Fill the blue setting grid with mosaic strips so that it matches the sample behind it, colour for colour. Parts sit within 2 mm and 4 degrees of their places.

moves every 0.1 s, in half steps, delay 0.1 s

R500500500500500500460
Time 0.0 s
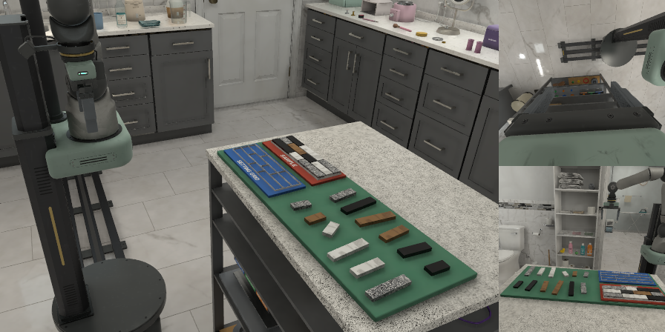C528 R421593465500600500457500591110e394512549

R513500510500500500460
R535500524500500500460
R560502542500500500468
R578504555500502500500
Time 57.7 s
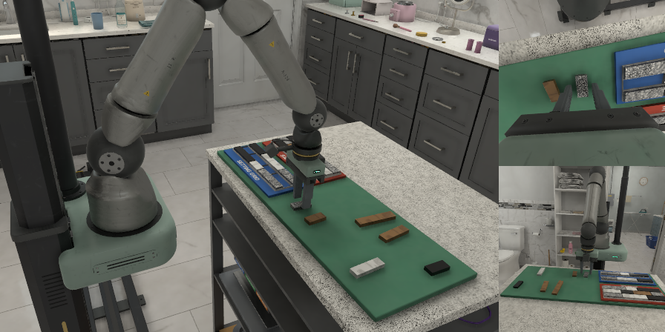C528 R539653481500600500464500593038e484523463

R500506500
hold
hold
hold
R500500500500500500462
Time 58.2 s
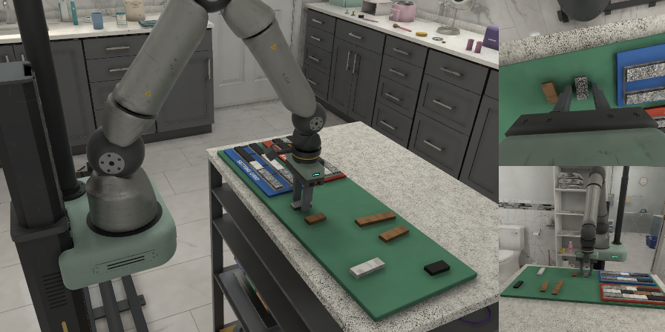C528 R539654482500600500464500593038e486524463

hold
hold
hold
R499488502500494500500
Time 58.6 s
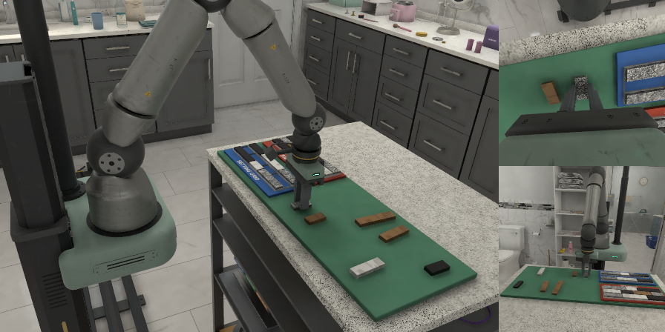C528 R539654482500600500464500593022e486524463

R498470505500486500500
R493462516500476500500
R483466532500468500500
R479474547500464500500
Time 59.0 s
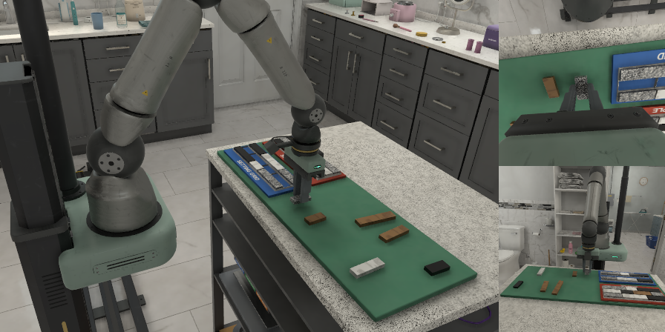C528 R538649483500600500454500589022e482522462

R472482558500462500500
R470488563500462500500
R469492565500462500500
R470496563500462500500
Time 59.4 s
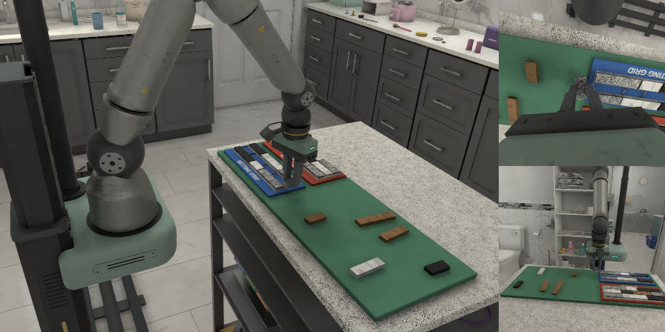C528 R532644495500600500431500572022e478520465

R470498563500462500500
R470500563502462501500
R470500563502462501500
R470500563500462500500
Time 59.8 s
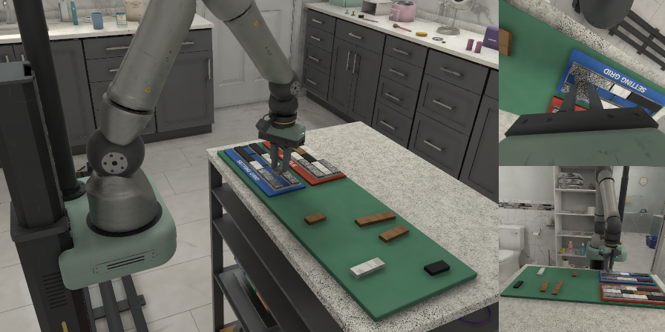C528 R525644509500600500413500549022e477520469

R469500565500462500500
R471500566500462500500
R471500564500464500500
R470500563500464500500
